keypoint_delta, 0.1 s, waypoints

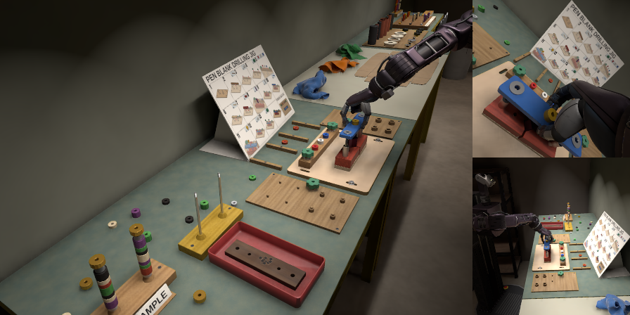R 331 476 982, 1 100 1, -84 0 54, 32, tips 13 16 105, 20 60 105, 5 60 105, -9 35 47, -18 35 43. Base. Camera 588, -2 51 86, 100 5 0

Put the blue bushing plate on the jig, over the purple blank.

R498504497491500514516499498t502523494i499488497m500489496r501499501l501499500 B500500500
